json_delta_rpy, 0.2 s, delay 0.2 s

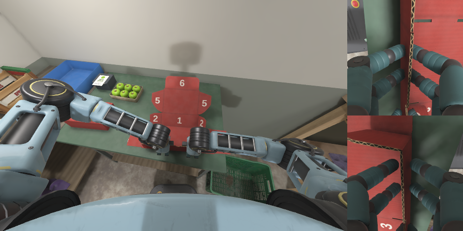R 323 -93 63, 20 -3 -98, -98 9 -20, 13, tips 19 -15 131, 19 14 131, -19 14 131, -19 -14 131. L 334 46 60, 19 -2 -98, 98 -7 19, 0, tips 19 8 128, 19 -6 127, -19 -6 128, -19 8 128. Base. Head 0 55. Camera 123 -1 639, 57 0 -82, 0 -100 0

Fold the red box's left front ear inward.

{"right": {"position": {"x": 0.4, "y": 0.2, "z": -0.3}, "grip": 0.00, "thumb": {"thumb_x": 0.0, "thumb_y": 2.9, "thumb_z": 0.0}, "index": {"index_x": 0.0, "index_y": -1.6, "index_z": -0.1}, "middle": {"middle_x": 0.0, "middle_y": -2.3, "middle_z": -0.1}, "ring": {"ring_x": 0.0, "ring_y": 2.3, "ring_z": -0.1}}}
